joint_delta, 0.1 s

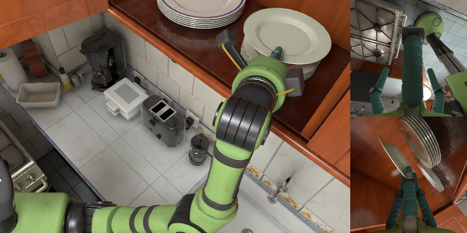R joints 21 128 47 56 -92 91 -86, 266 -587 929, 85 -45 -27, -23 14 -96, 9. L joints 160 36 -146 109 -41 77 -140, 404 213 485, 0 0 -100, 0 -100 0, 102. Torso joints 927. Camera -157 -382 1330, 57 -3 -82, -1 -100 3

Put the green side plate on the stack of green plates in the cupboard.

R501496498507498498500492 L500501500500500500500500
